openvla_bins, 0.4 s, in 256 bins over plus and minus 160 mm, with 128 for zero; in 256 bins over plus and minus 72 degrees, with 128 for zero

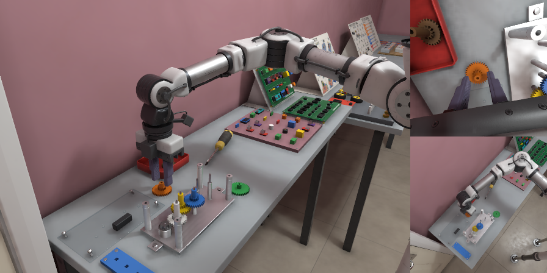R -107 102 772, 0 90 44, 81 26 -53, 32. Base. Camera 1275, 1 -90 -44

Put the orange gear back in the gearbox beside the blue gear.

128 136 132 128 128 128 74 128 128 128
